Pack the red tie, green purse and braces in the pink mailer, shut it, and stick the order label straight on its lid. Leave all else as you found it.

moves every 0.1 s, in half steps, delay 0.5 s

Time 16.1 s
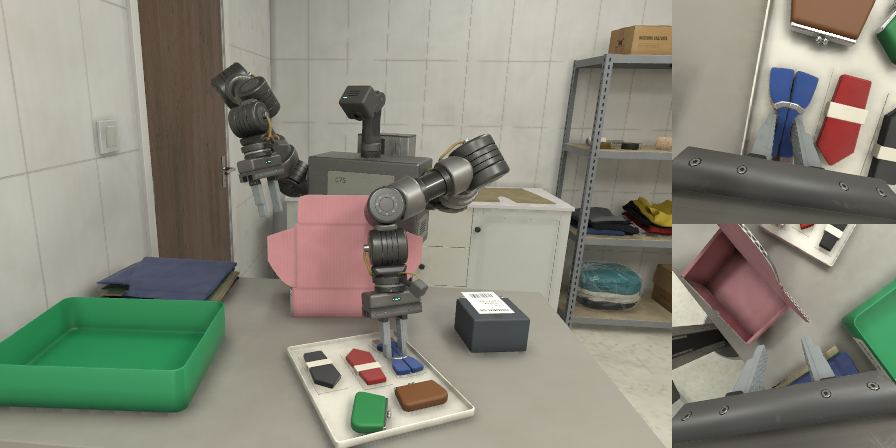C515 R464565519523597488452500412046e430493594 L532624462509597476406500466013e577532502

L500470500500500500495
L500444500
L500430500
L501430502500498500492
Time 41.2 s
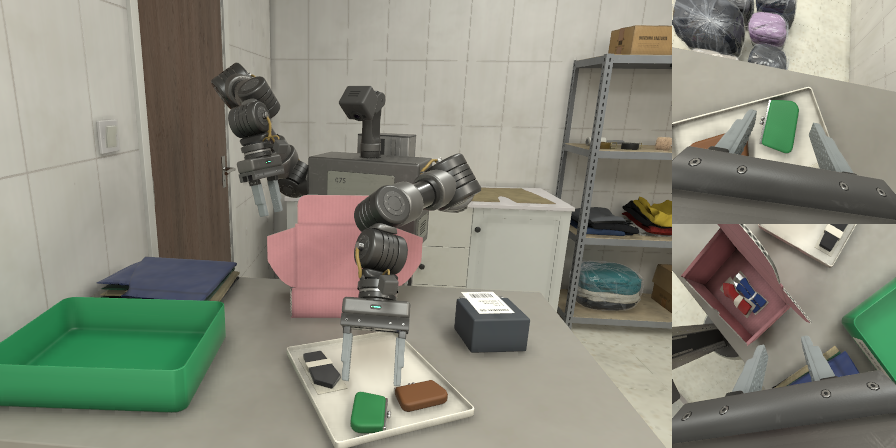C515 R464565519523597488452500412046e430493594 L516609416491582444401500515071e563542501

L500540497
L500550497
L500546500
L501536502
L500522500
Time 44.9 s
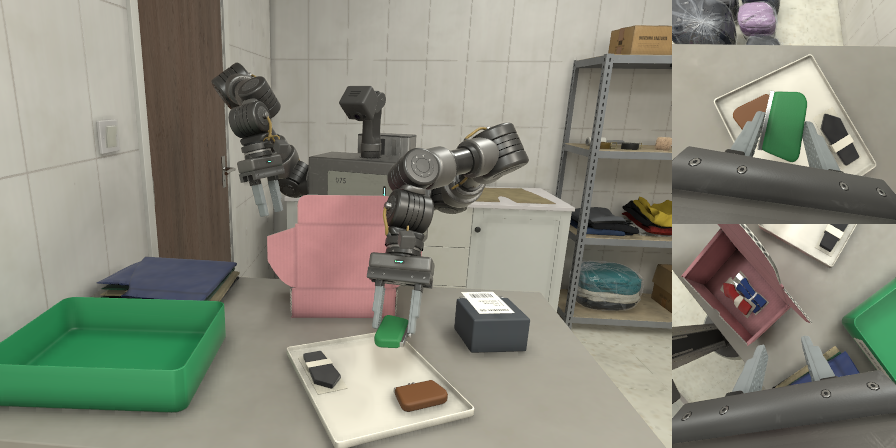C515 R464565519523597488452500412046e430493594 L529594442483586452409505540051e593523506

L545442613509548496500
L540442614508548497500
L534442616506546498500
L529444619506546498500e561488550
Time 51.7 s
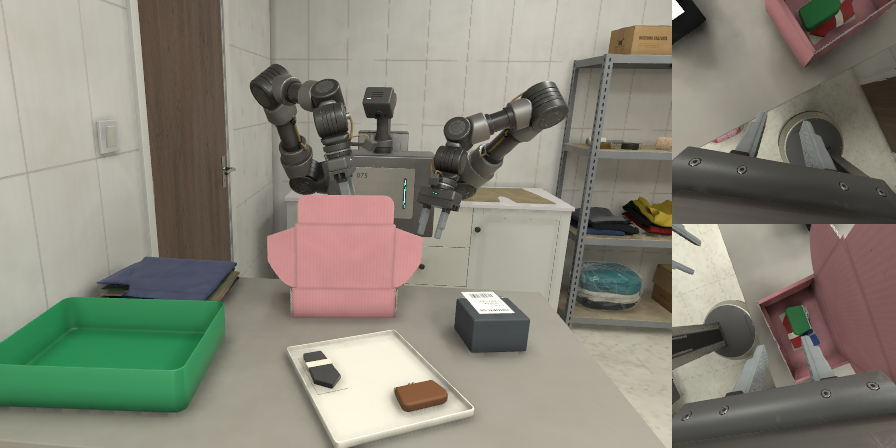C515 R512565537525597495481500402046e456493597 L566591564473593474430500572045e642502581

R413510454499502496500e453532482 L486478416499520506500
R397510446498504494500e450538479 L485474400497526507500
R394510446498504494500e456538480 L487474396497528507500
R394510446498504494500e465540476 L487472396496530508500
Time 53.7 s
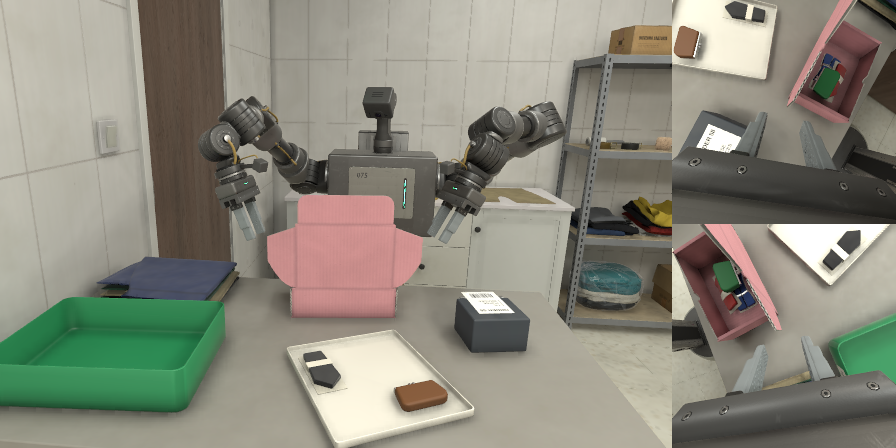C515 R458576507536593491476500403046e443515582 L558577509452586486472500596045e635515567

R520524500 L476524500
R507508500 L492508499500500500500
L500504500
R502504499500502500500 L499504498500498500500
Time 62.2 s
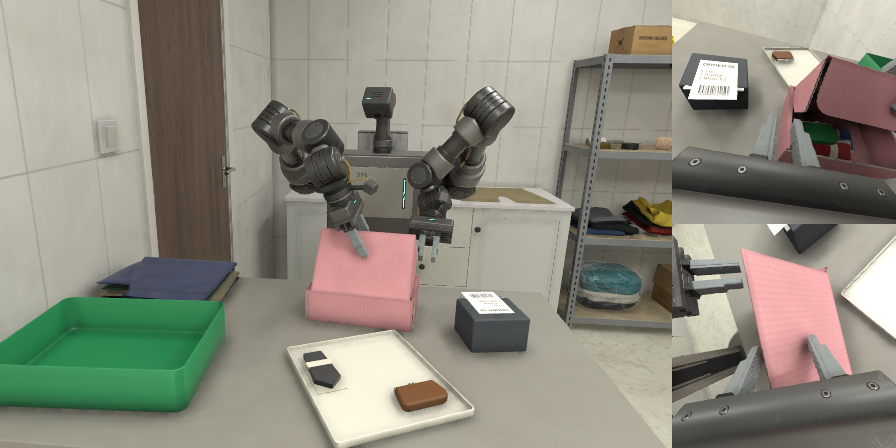C515 R521585517546589508477521405060e461517575 L559593522476550417403494525017e618509566

R498518511482500503500 L426508415557522514500e419532452
R497514507488500504500 L417518429554518510500
R500510503492500503500 L414526446549516507497
L413534461543514506500
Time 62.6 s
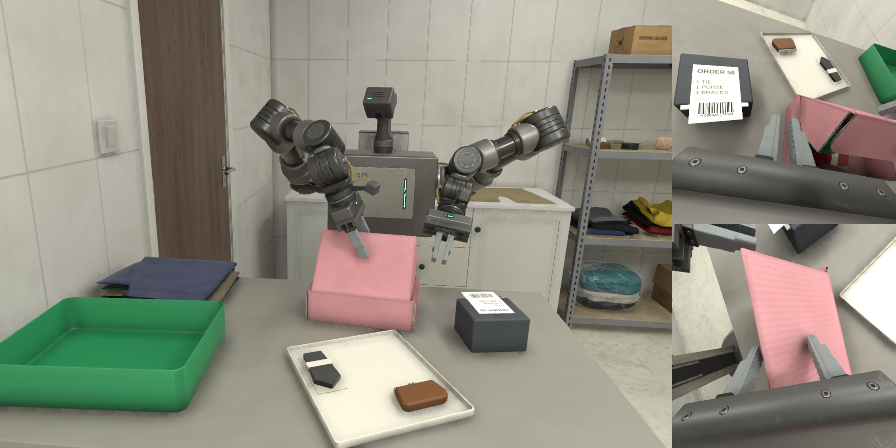C515 R521587519543590501478512403060e456516577 L561590507465567435407481531013e640520566

L414536473535510504500e350550477
L407544488527506503500
L403552498516504501500
L407562515508502501500
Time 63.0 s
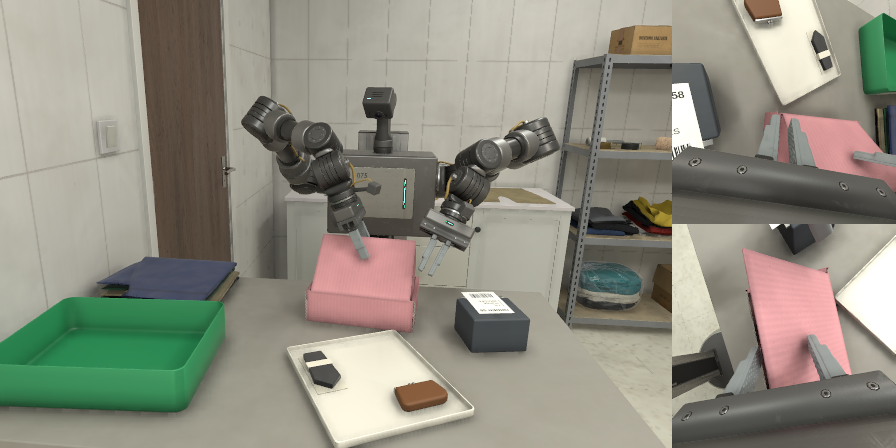C515 R521590521541591490478500403060e453514579 L546592490452583472414461532010e618528556

L423564530
L455548537
R500504500 L487522534498500501500
R501512504492500503500 L504504522
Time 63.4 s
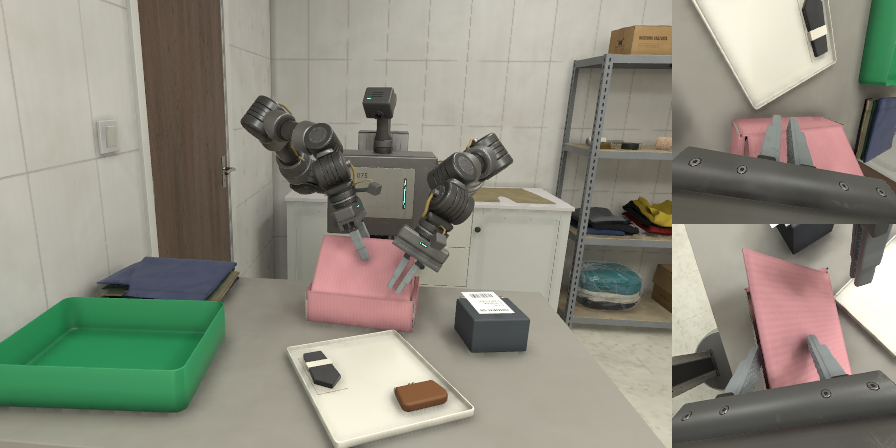C515 R522590521541590490478499403060e453514579 L527601486449586496417452527010e588540552

R501520509484500504500 L504500509
R501526512477502506500
R501528512477502506500
R501528512477500506500
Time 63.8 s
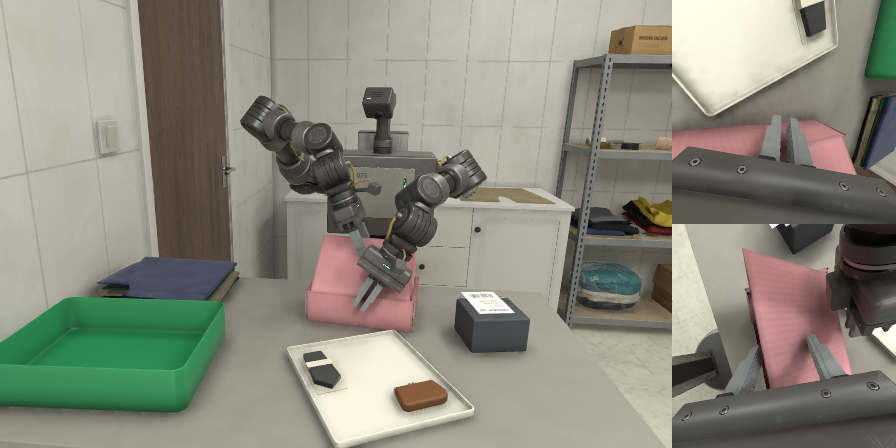C515 R521590521541590490478499403060e453514579 L514612492449586498417451527010e585545552

R500528510477500506500
R501530509477500506500
R500530507479500505540
R500524507
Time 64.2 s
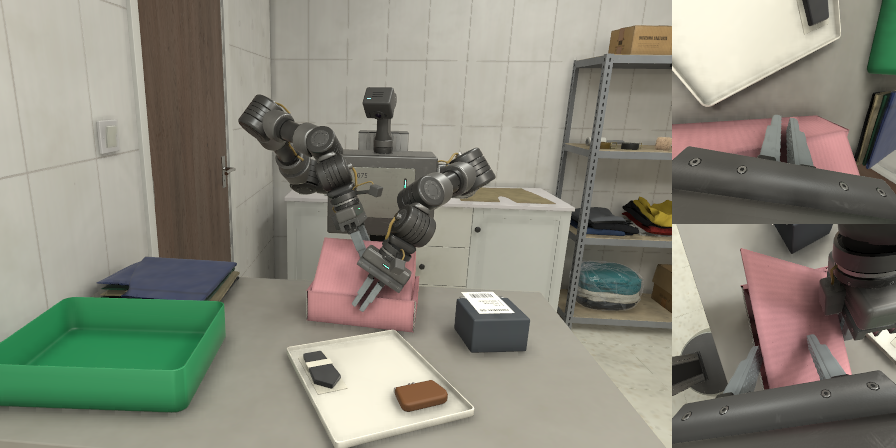C515 R522593523538590478478486404060e450513581 L514612494448586498417451527010e587544552

R501514509501500502500
R502508513512500499500e503498500
R505506524519500496500e499500498
R506506525525500494500e495508496
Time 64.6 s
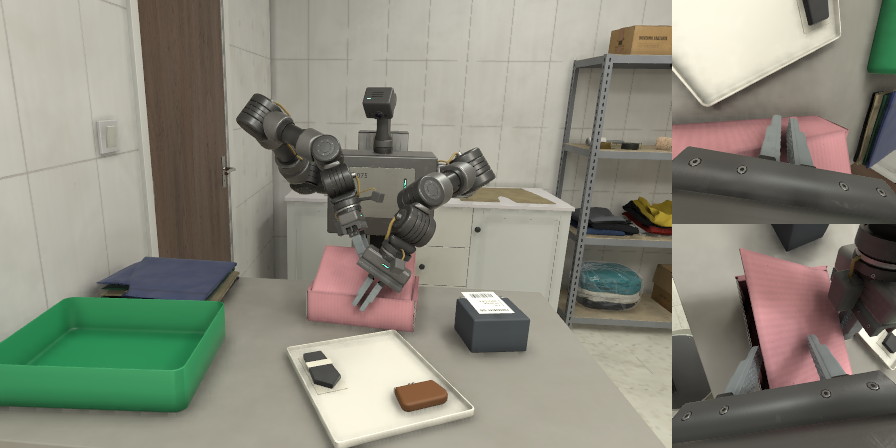C515 R522598525535586463478469407060e449513581 L514612494448586498417451527010e587544552

R504508522530500493500e494516492
R503516515527500493500e497520490
R501522509519500496500
R501530504512500499500
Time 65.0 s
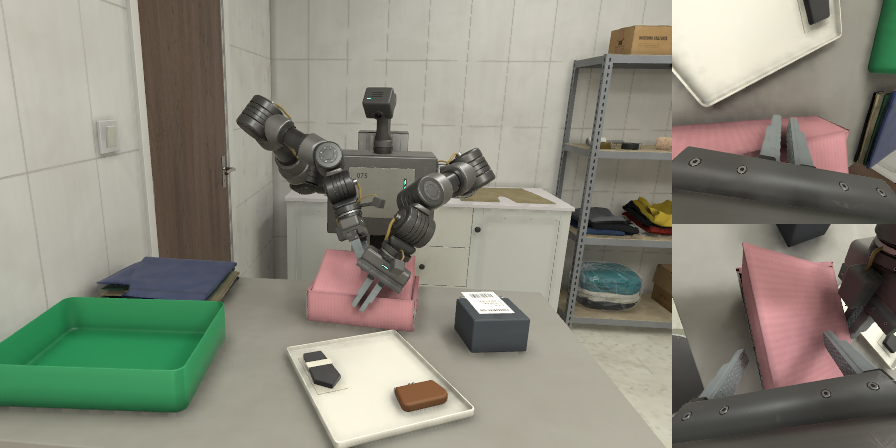C515 R523602528535587465479471407100e450514580 L514612494448586498417451527010e587544552

R500534503507500500500
R501526502504500499500
hold
hold
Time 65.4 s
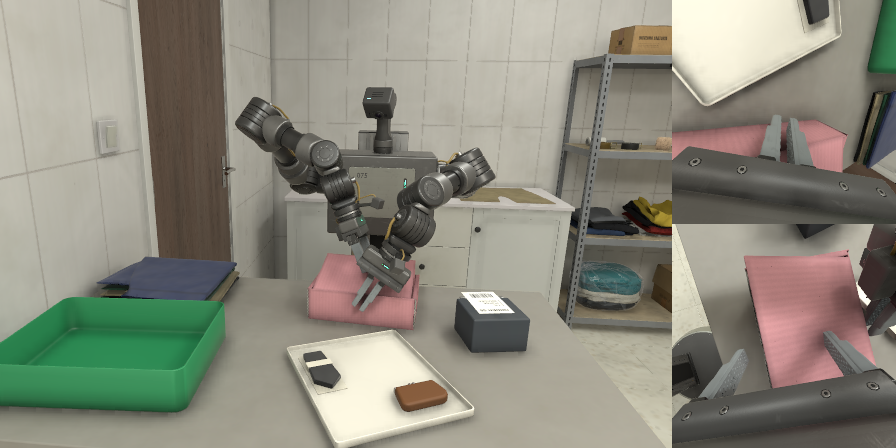C515 R524603531539590480477488403100e449517579 L514612494448586498417451527010e587544552

hold
hold
hold
hold
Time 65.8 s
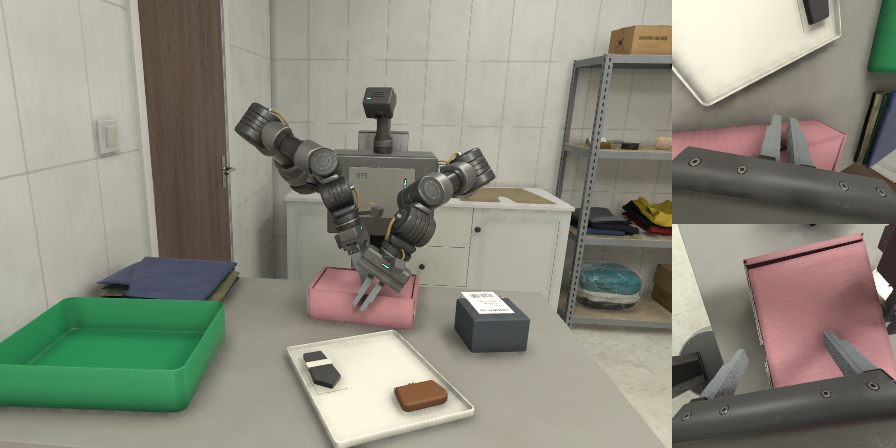C515 R524607532539590482477491403101e449519577 L514612494448586498417451527010e587544552

hold
R501496502 L497476490
R498478501504500499494 L501450484500496500500
R492458496504500499500 L526438489495478504500e552466500
R485448493503500500480 L557442504490458507503e625464492
R480460490 L582460518487446512500e672494489
R475482486502498503500 L591482528486444515500e673526497
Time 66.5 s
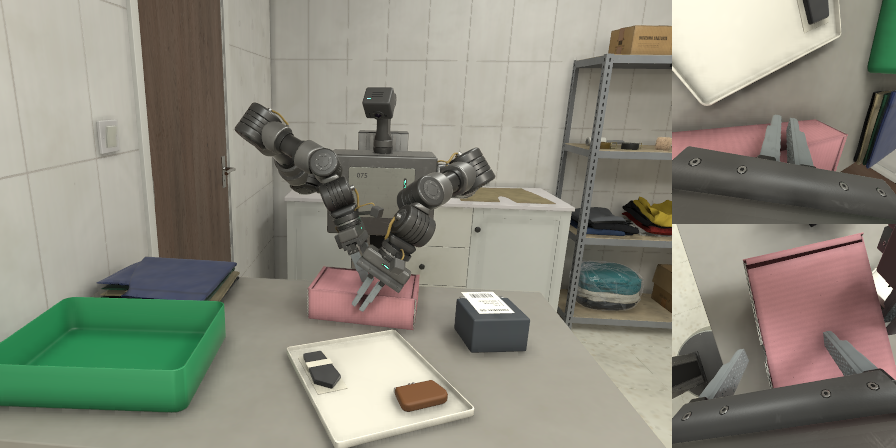C515 R524607532539590482477491403101e449519578 L514612494448586498417451527010e586543552

R466496480504500502487 L593496529485440521504e659536509
R458498476503500500500 L591496533483436527500e641534522
R454498477503500500487 L592496539481434536503e627536529
R458496479502500503500 L595498540481434538500e607538532
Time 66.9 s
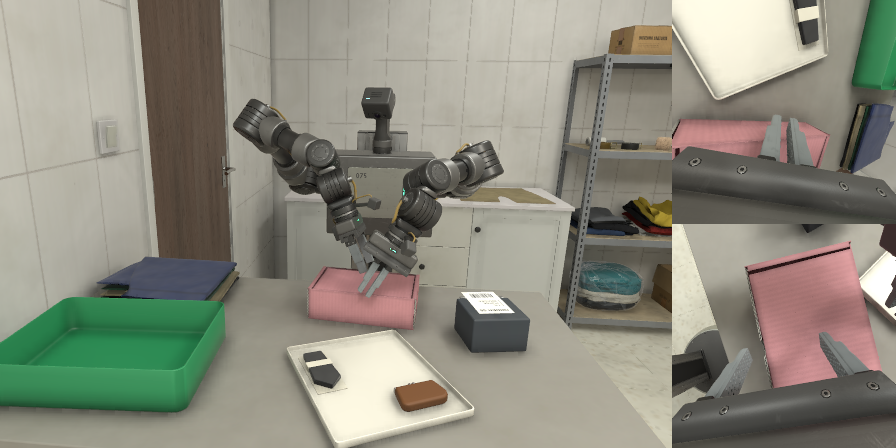C515 R521599531539591484477493403080e447515581 L521600493447583483415449512013e607538551

R459496478502500503486 L601504534480438544503e595548533
R459496478 L603514530478442548500e589566535
R463496480501500502488 L589520525480452544504e577576536
R475494486 L562518517486468532500e557570531
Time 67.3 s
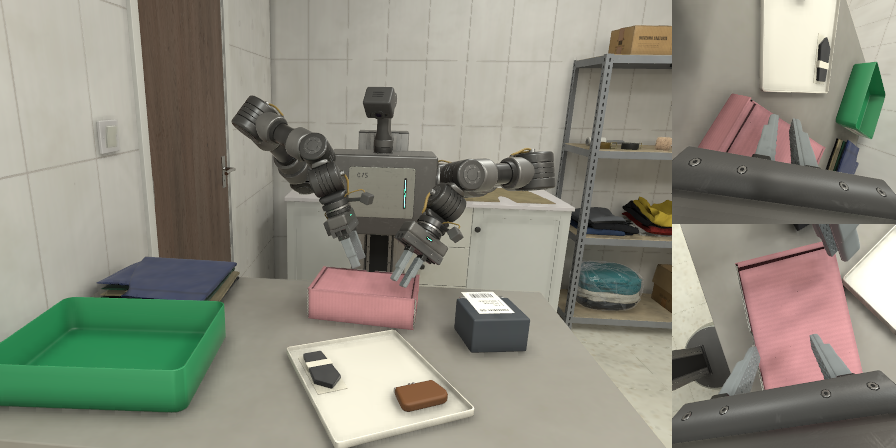C515 R514597526538591486478495403060e445515582 L541598499449570450427434482020e638546555

R484494492 L543514511489480523500e550568528
R485496493e493508497 L534514510490486517500
R485498493501500502500e494512495 L534514510490486517500
R487498492 L537514510490486517500e542632558
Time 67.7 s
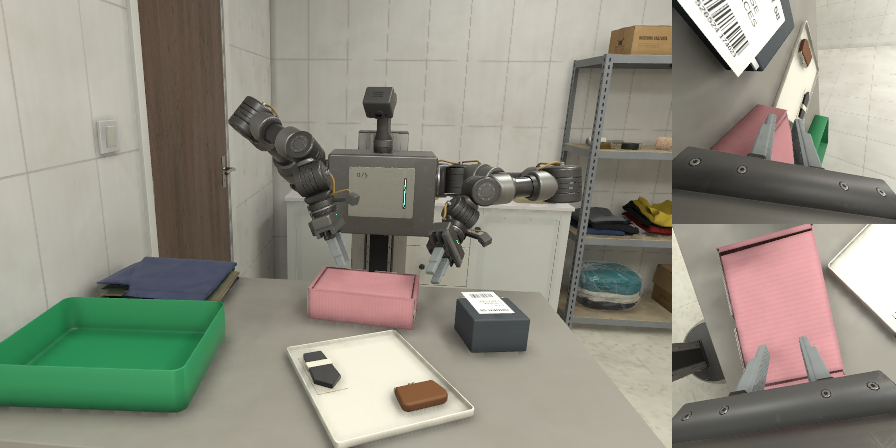C515 R505596522537592488478496403033e443515582 L563600507459545420464412469027e657558563

R486496491 L541512510490488517500e528652566
R481494491 L546514509490488517500e511652571
R479494491 L545512507491488514500e497626561
R485496493 L530508501491492509500
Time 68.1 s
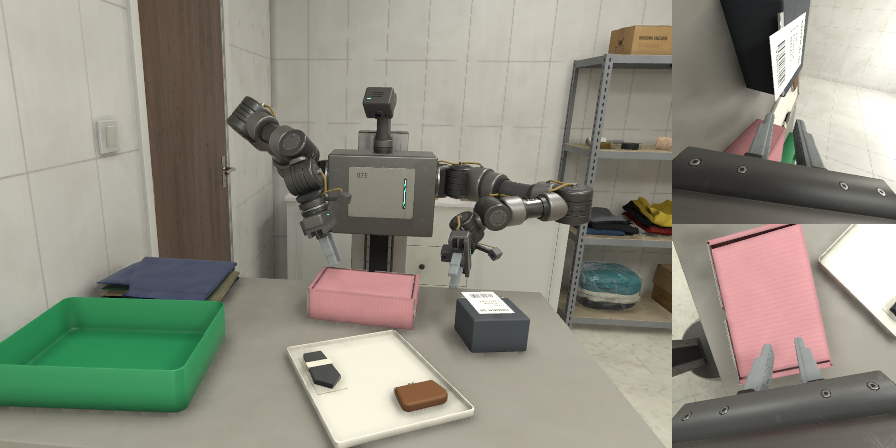C515 R501595520536592488478496403029e442516582 L572602509466532412484405472027e667574570

hold
hold
R500500500
hold
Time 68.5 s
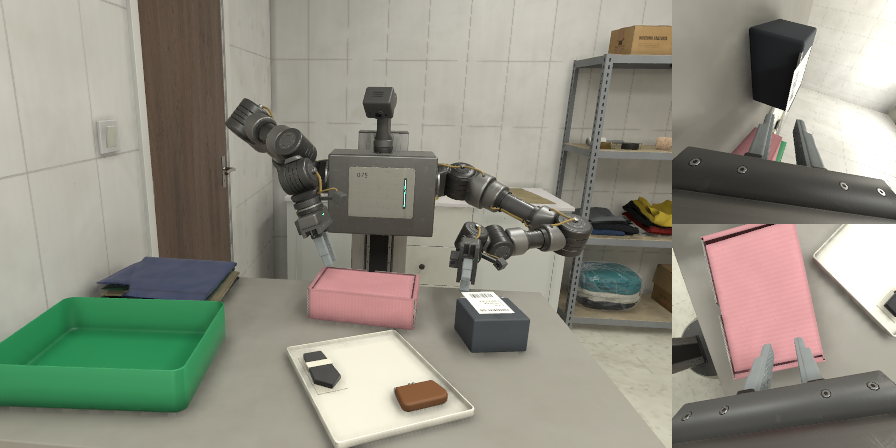C515 R498594518536593488478496402029e441516582 L581606512471523407499403476027e670601583

hold
L498500501
hold
L498498501
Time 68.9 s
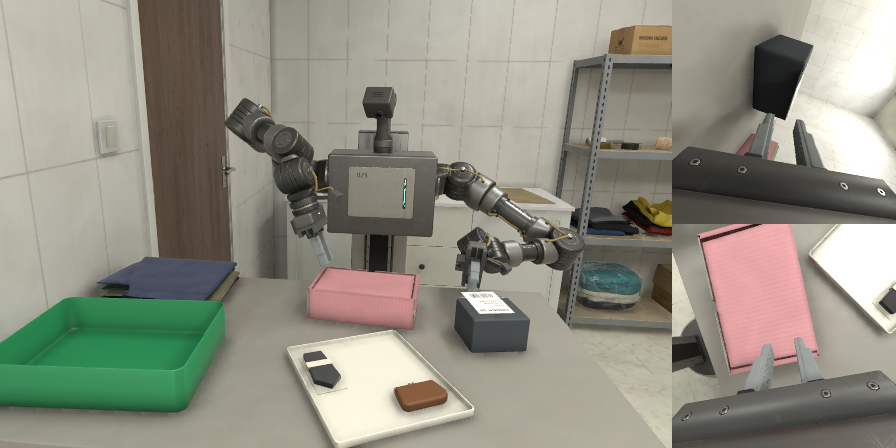C515 R497594517536593488478496402029e441516582 L583607512473520406502402479027e670605585

hold
hold
hold
L502498482500500500494
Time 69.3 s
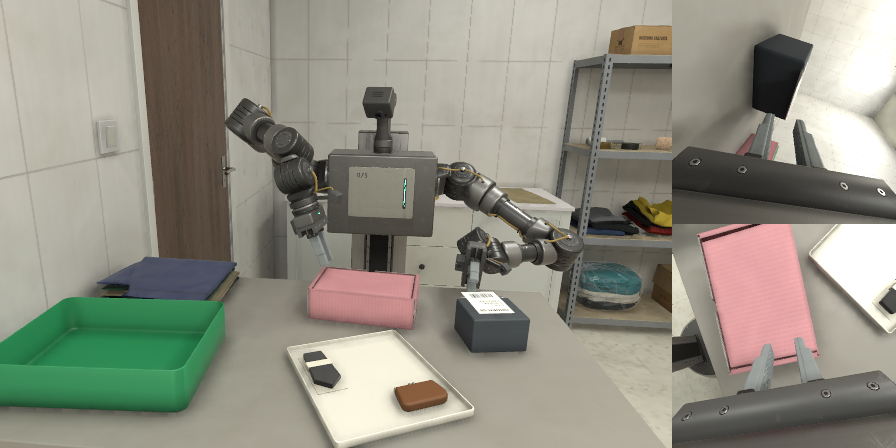C515 R497594517536593488478496402029e441516582 L583607512473519406501402479027e670606585

L502496462
L505496452
L504500458
L504500475
L501500492
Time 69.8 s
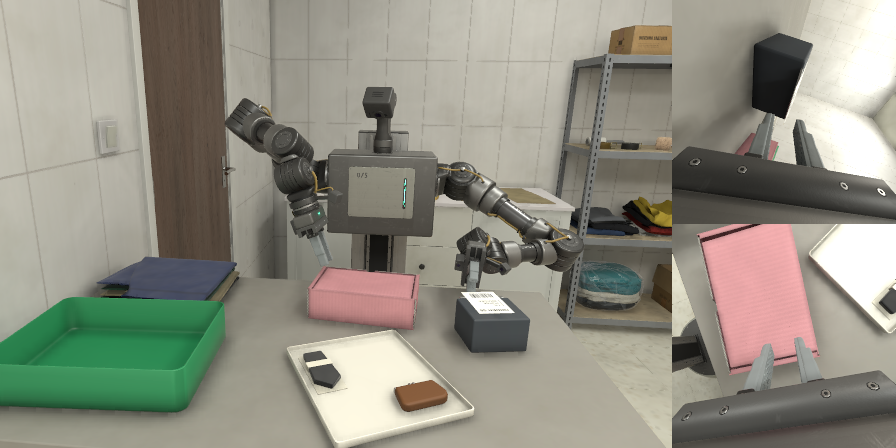C515 R497594517536593488478496402029e441516582 L583606512472519406502402479027e670604585

hold
L500500500500500500480
hold
hold
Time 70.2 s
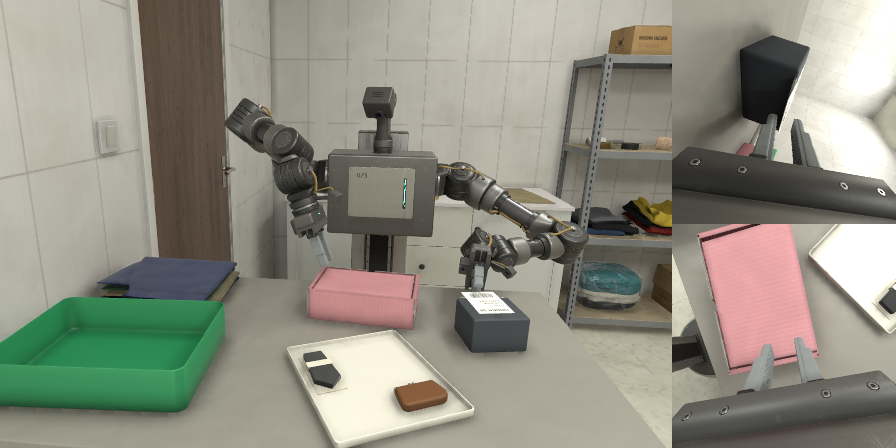C515 R497594517536593488478496403029e441516582 L584606502473519406502402480021e671598582

hold
L500502503
L498482501
L498460501
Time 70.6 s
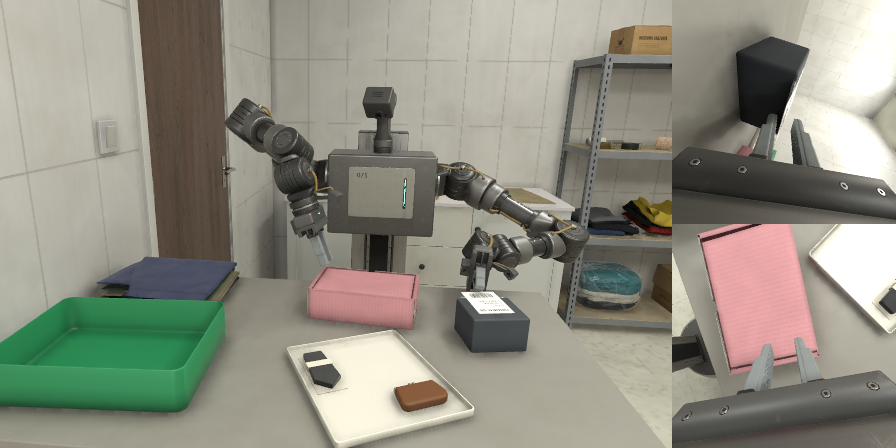C515 R497594517536593488478496402029e441516582 L584606502473519406502402479015e671598582

L498442497e508436480
L500438493e506426478
L500440490e502430479
L502448489e497442482
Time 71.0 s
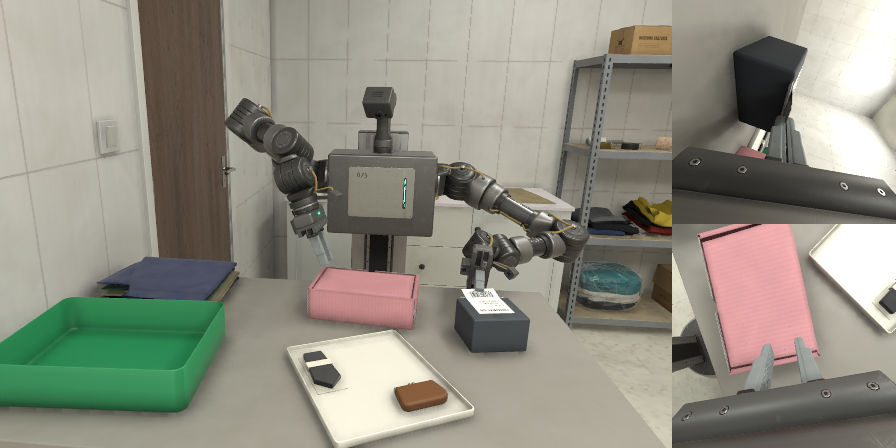C515 R497594517536593488478496402029e441516582 L584605502473519406501402480000e671597581

L503468493e497462490
Le498486497
hold
hold
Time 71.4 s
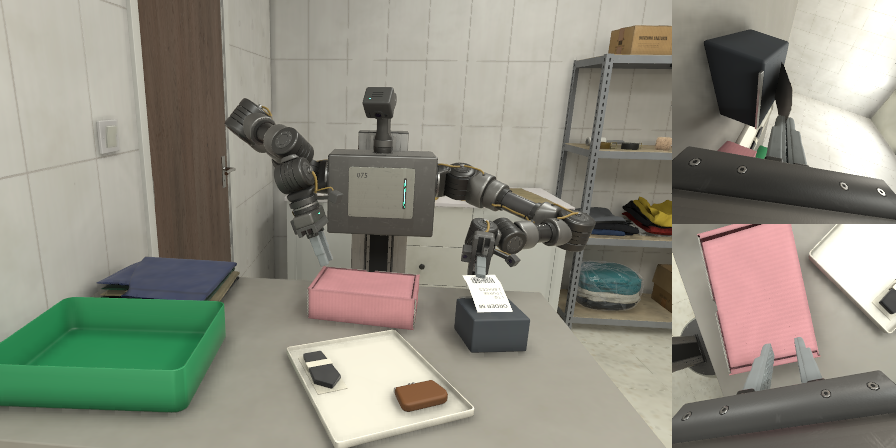C515 R497594517536593488478496402029e441516582 L584593501473519406502402480000e672584577

L471496511503502500500
L440490526
L417488535504506499500
L408490539506508498500
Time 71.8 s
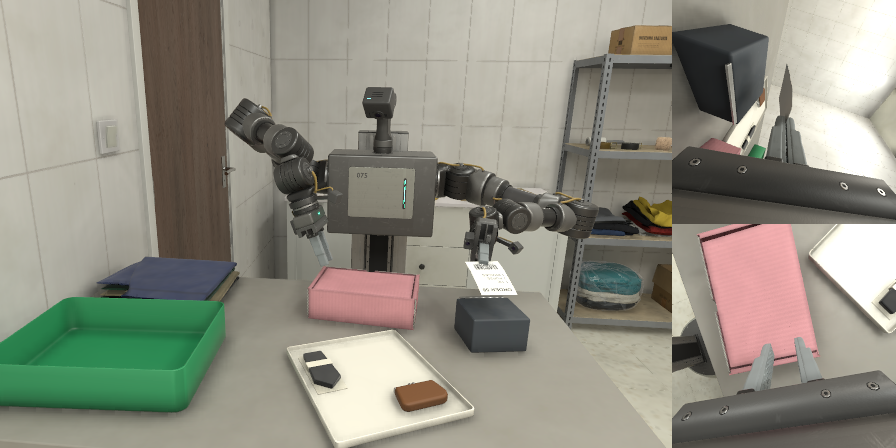C515 R497594517536593488478496402029e441516582 L584588499473519406502402480000e672579576

L403490540506510498500
L396490543507512500500e355372432
L392492545510514500500e355356456
L391494547513516498500e366362481
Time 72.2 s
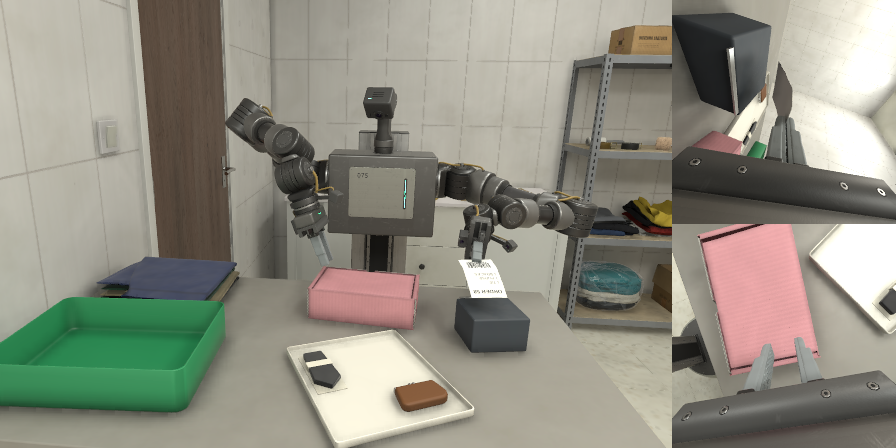C515 R497594517536593488478496402029e441516582 L576587503471521406502402478000e663574568

L390502549515518497500e388390499
L387508549513522498500e411432503
L401524544512520499500e429484494
L420542536510514500500
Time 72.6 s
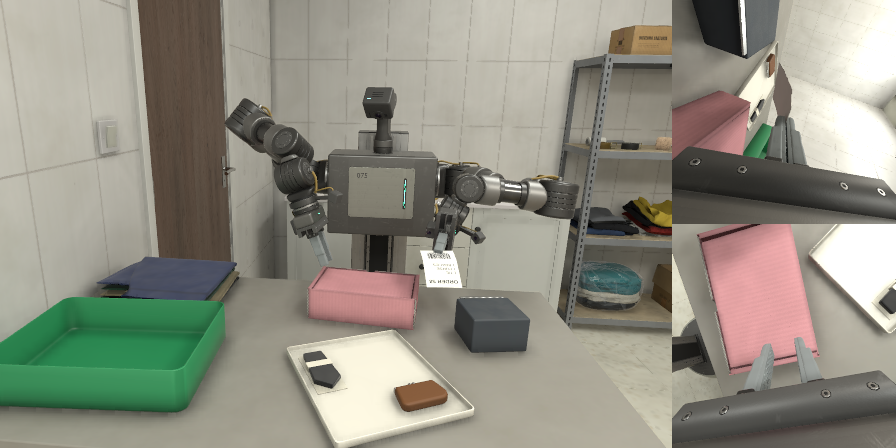C515 R497594517536593488478496402029e441516582 L555584512463524410499403474000e636550553

L447548529507508500500
L480544520506504498500
L497536517507502500500
L505534514507500500500
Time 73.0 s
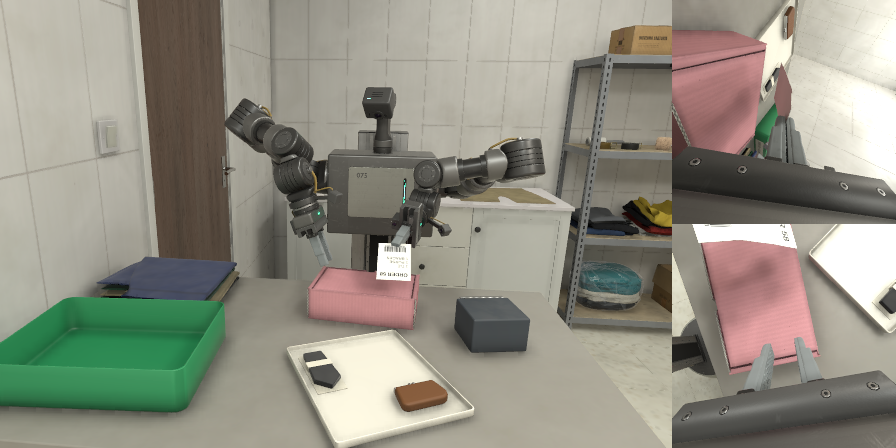C515 R497594517536593488478496402029e441516582 L531585522451532419493406467000e615535553

L504532512507500500500
L503530510506500498500
L501528509508500497500
L502524506508500497500
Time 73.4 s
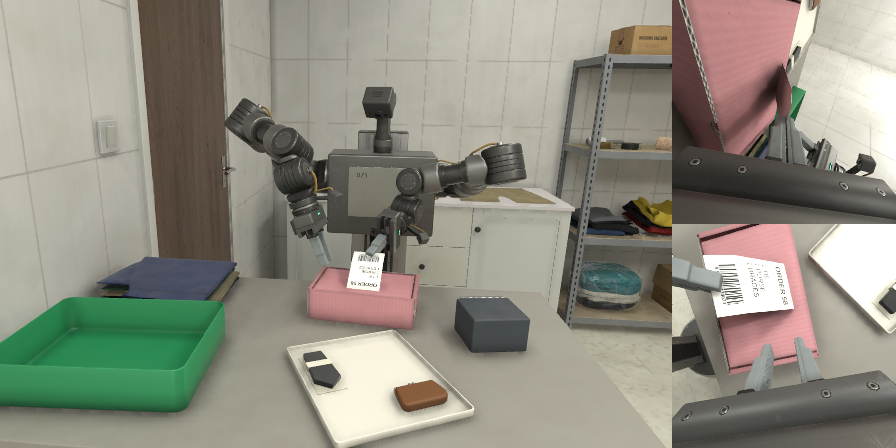C515 R497594517536593488478496402029e441516582 L522595527448537423491408462000e608541550

L501516502506500498500
L501506502503500500500
hold
hold
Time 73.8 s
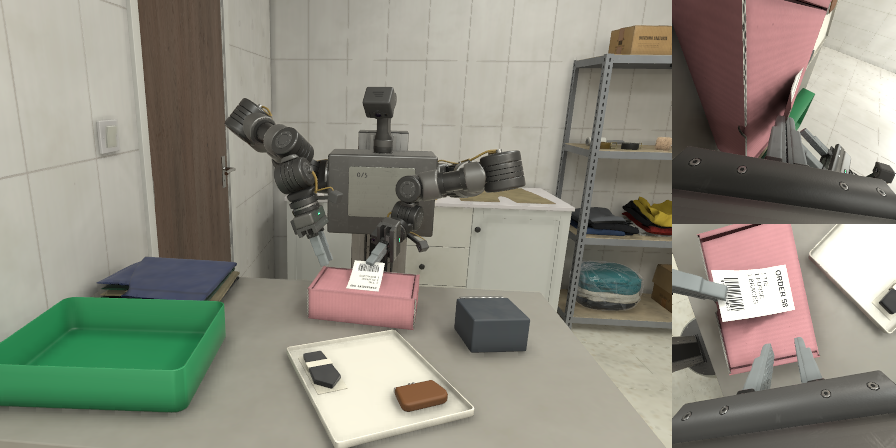C515 R497594517536593488478496402029e441516582 L523601529448541425490410457000e607544550

L500500500
hold
R506502498
R526510496
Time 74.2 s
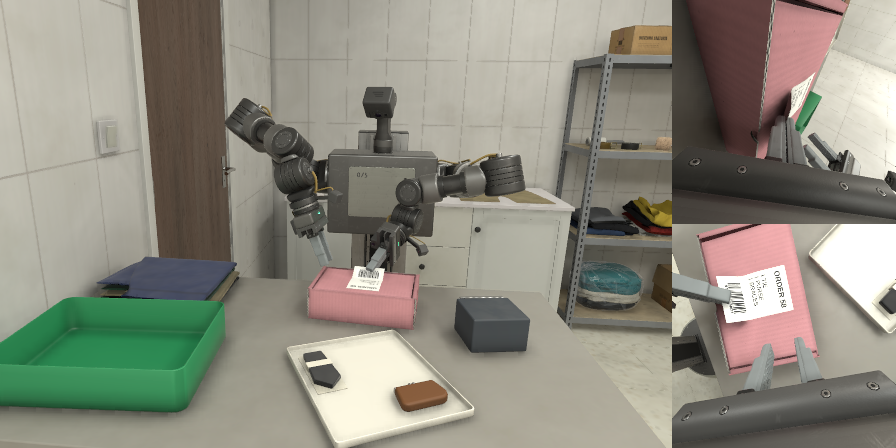C515 R497594517536593488478496402029e441516582 L523604530448544427490412454000e607546549

R550518494
R572522490
R579522490
R577528491
R566536492500500500500
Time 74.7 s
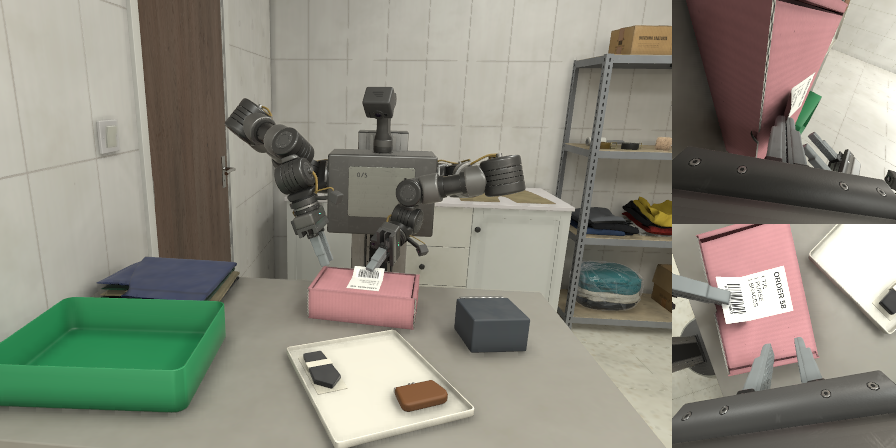C515 R499595517536593488478496403029e443517581 L523604530448544427490412454000e607546549

R538538495
R513534498
R500520500
L500500500500500500510
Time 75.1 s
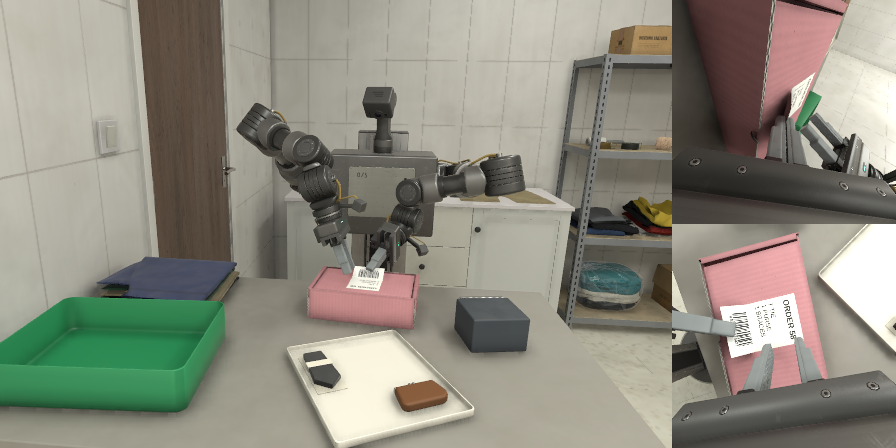C515 R514600515536593489478496402029e453521575 L523604530448544427490412454000e607546549

R497512500 L500498500
L500496500
hold
L502496506
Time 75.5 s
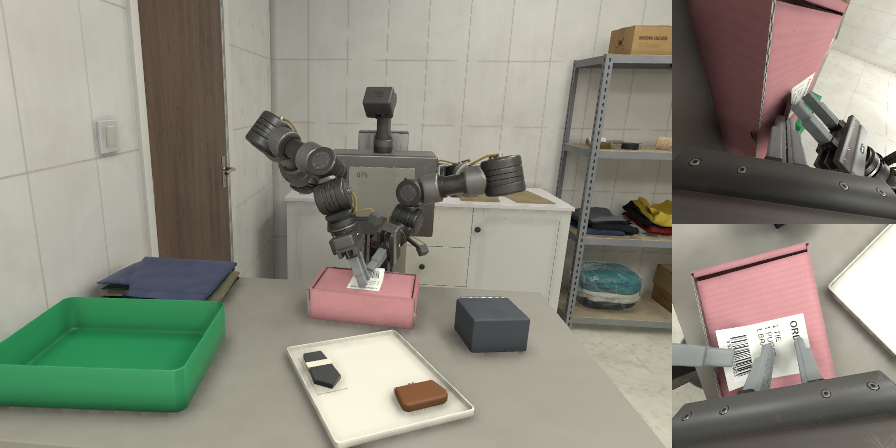C515 R520605514536593488478496402029e457524572 L523604530448544427490412454000e608546549

L513486525503502500500e484456512
L530476535e494436516
L551470515502506503500e581478510
R498508501 L568468488505510506520
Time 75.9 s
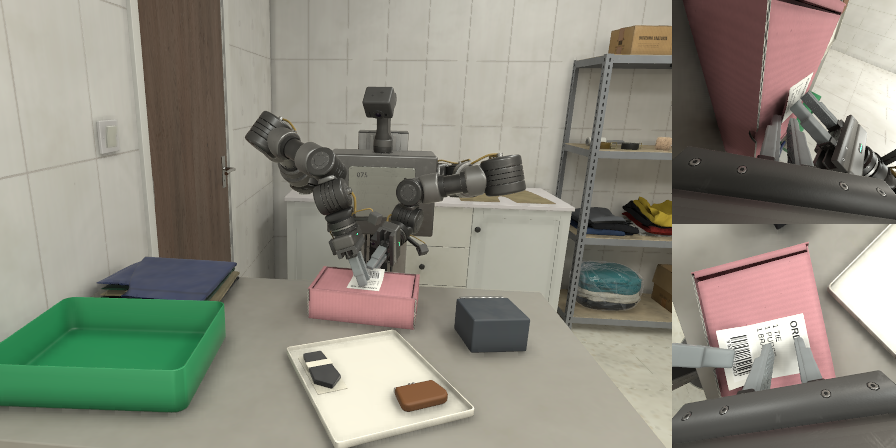C515 R520605514536592489478497402029e456524572 L523603530448544426490411455010e608545549

R500498507 L578468468506512508500
R506488518 L579464463505514506538
R507486537 L573462467502514506500
R505494548 L562464477502512506516
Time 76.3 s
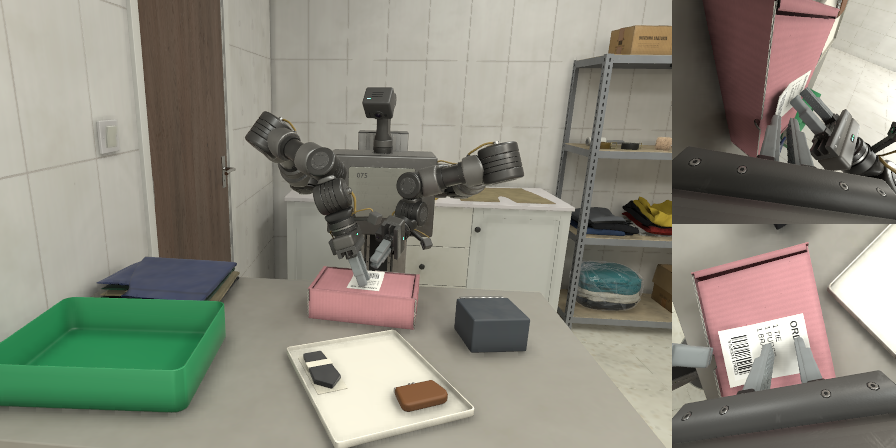C515 R519605514537592488478496402029e457525572 L529599535446544428489412454010e612538552

R505512541 L541476485
R505524524 L520488490
R501520509 L505500496
hold
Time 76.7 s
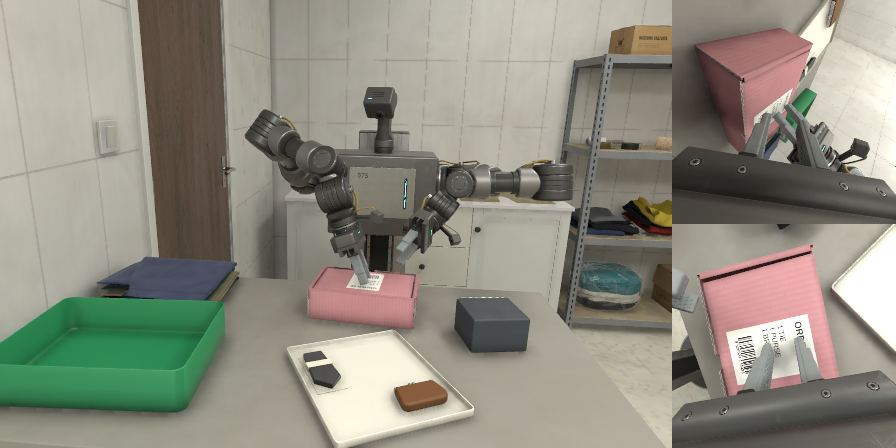C515 R521604518536593489478497402029e455522574 L545592528438544435489413451048e650553559

R500512503
hold
hold
hold
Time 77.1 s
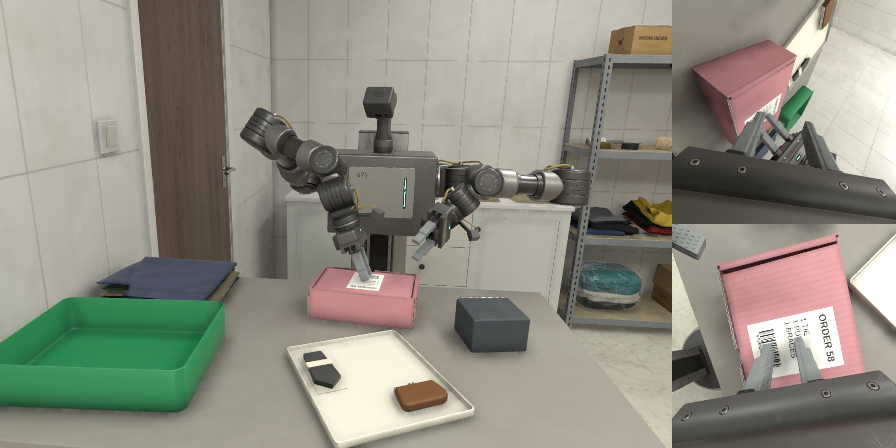C515 R522606523536592488478496403029e452522574 L551589526435544437489413451050e659555564

hold
hold
L500500497
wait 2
R500508503
R500486503
R492460503501500502509
R464436501
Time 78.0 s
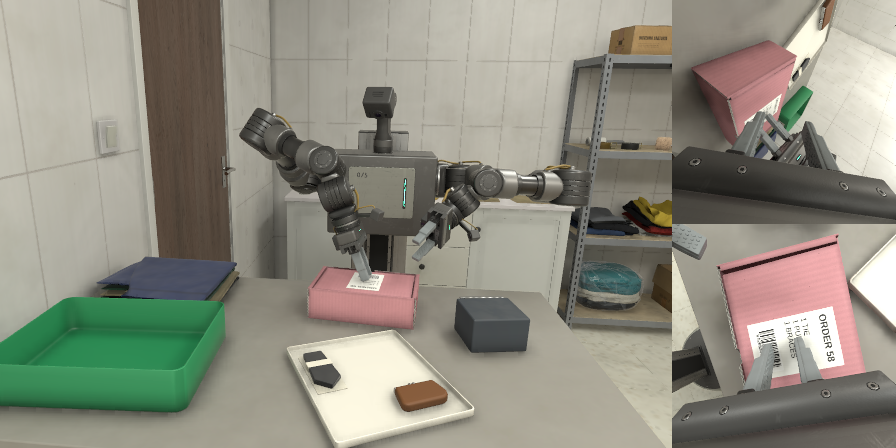C515 R522606523536592488478496403029e452522574 L551589526436544437489413451050e659555564

R429428504500500500521
R406432503
R401438502500500500508
R420450501e462470542 L500502500
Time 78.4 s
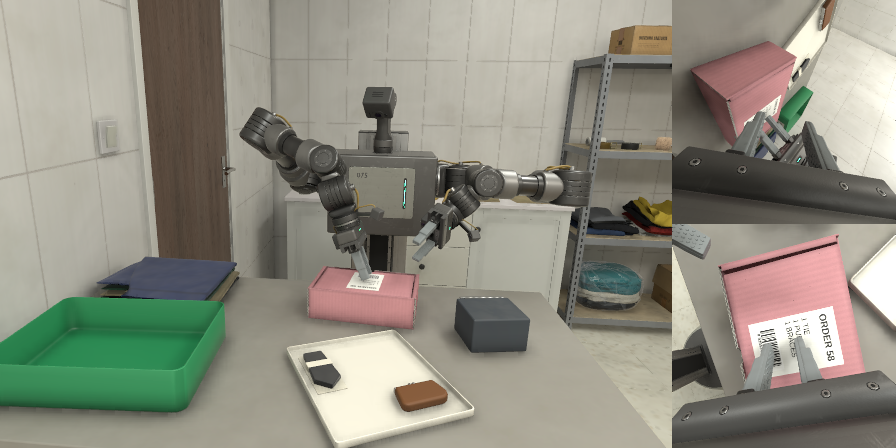C515 R521602524536593489478497402032e452520576 L551589526436544437489414451050e659555564

R442460502
R471478501
hold
hold
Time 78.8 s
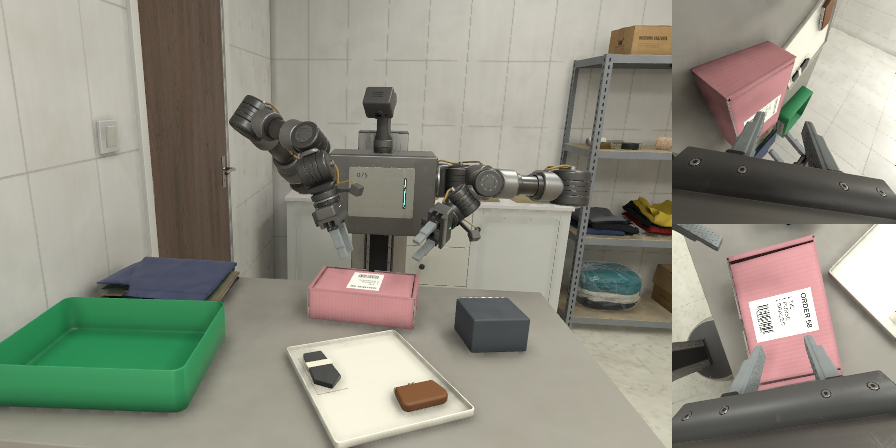C515 R504588524536593488478496403060e441513584 L550589526436544437489413451050e659555564

hold
hold
hold
hold
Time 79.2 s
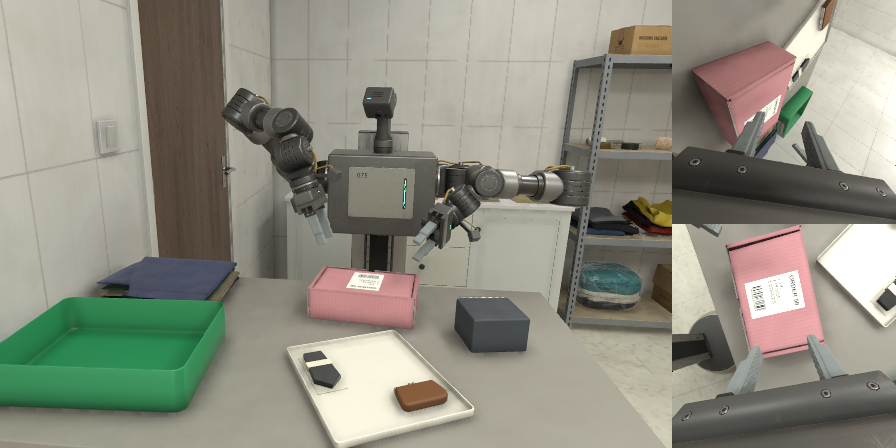C515 R496583524536593489478496402060e438510589 L551589526436544437489413451050e659556565

hold
hold
hold
hold
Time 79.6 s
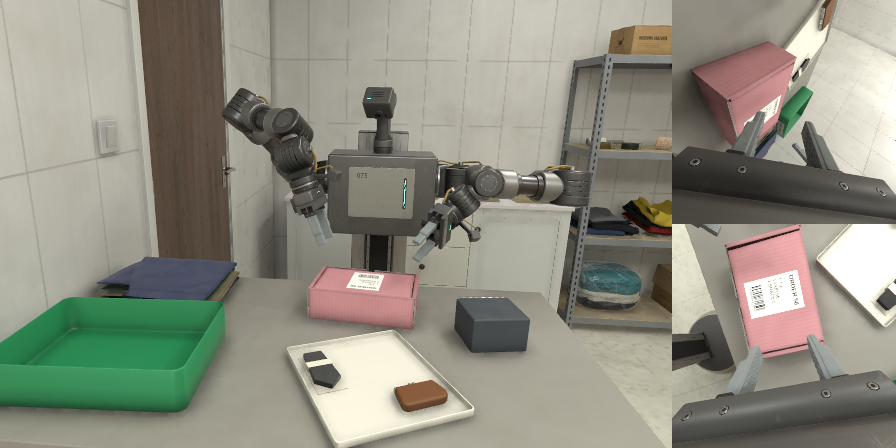C515 R496583524536593489478496402060e438510589 L551589526436544437489413451050e659556565

hold
hold
hold
hold
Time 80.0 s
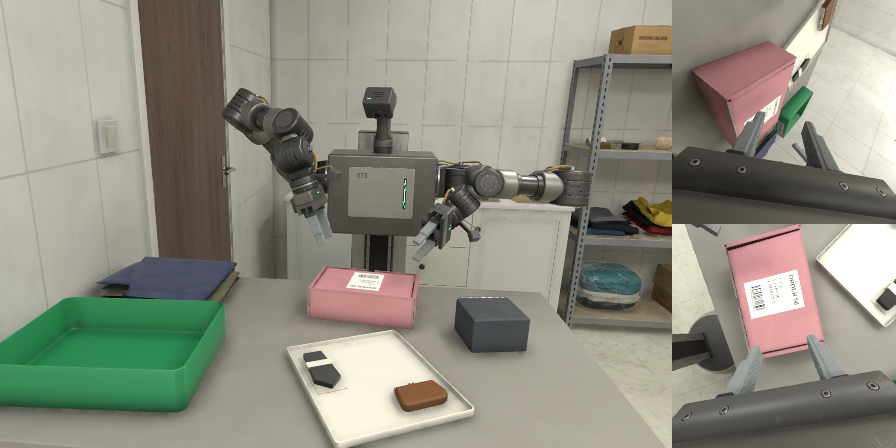C515 R496583524536593489478496402060e438510589 L551589526436544437489413451050e659556564

hold
hold
hold
hold
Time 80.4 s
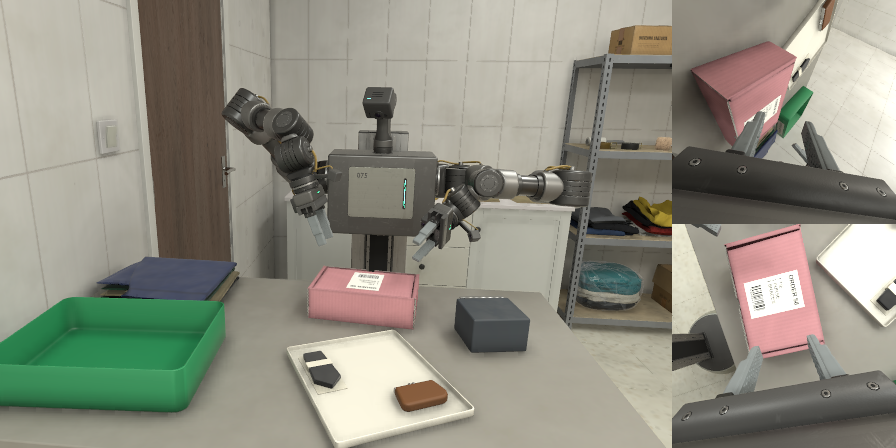C515 R496583524536593489478496402060e438510589 L551589526436544437489413451050e659556564

done
